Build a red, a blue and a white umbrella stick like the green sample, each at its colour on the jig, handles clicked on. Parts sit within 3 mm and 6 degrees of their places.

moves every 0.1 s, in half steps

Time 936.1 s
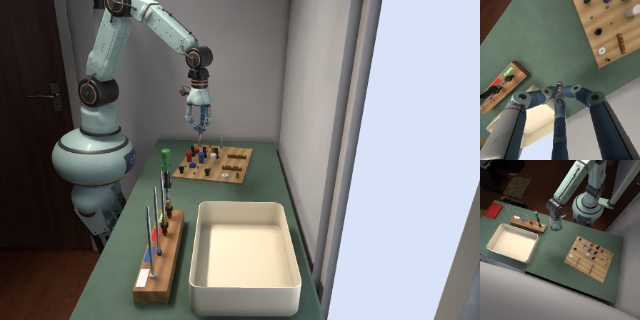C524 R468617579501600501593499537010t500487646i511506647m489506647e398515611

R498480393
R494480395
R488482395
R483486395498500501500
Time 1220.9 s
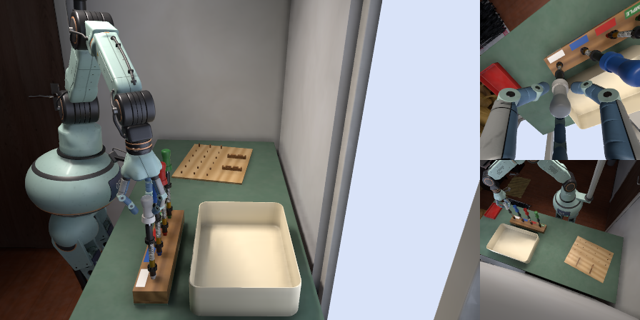C524 R447626452503600500585497553040t500472646i524514646m476514646e401530519

R500458500
R498440501
R485430500
R461428499
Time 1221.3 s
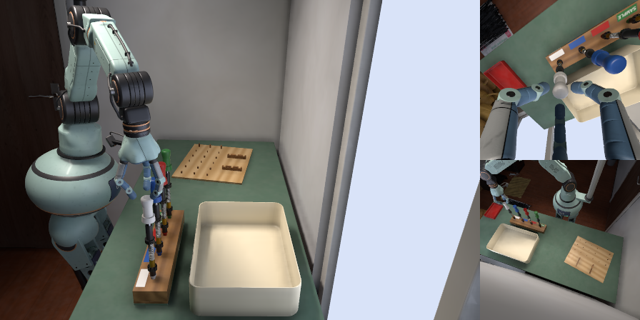C524 R446613452504600500585497553040t500473646i524514646m476514646e398527522

R441434498
R435450498
R444464499
R459476499
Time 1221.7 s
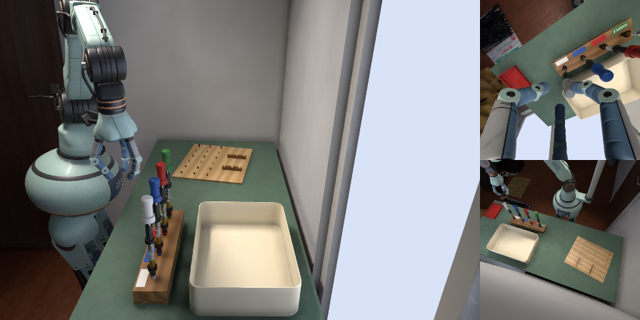C524 R433601451504600500585497553040t500473646i524514646m476514646e390521526

R474488500
R489494500
hold
hold
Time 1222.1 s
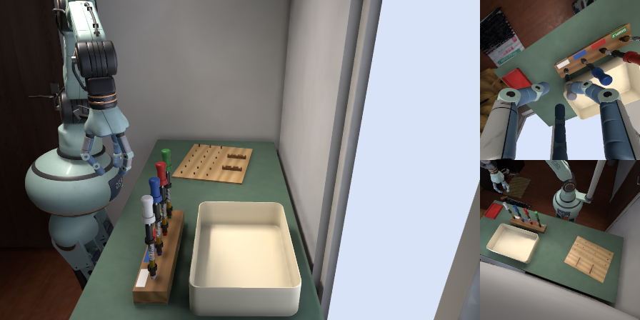C524 R430600451504600500585497553040t500473646i524514646m476514646e389520527

hold
hold
hold
hold
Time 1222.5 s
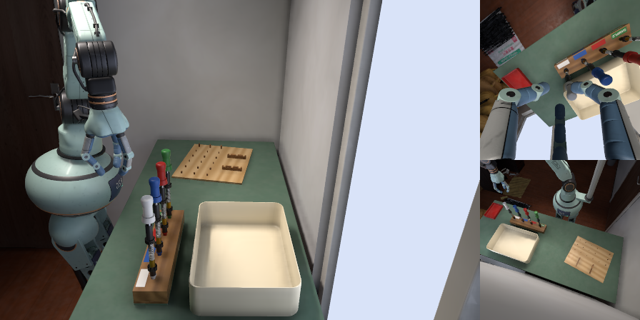C524 R430600451504600500585497553040t500473646i524514646m476514646e389520527

hold
hold
hold
hold
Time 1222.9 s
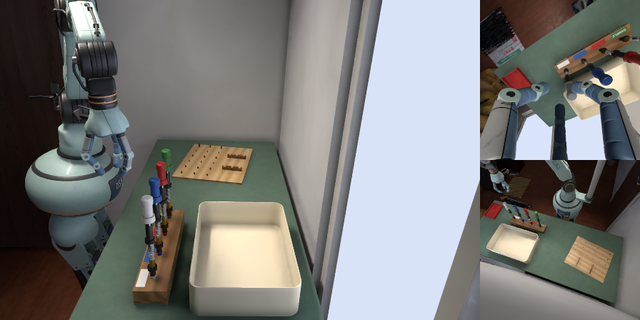C524 R430600451504600500585497553040t500473646i524514646m476514646e389520527

done
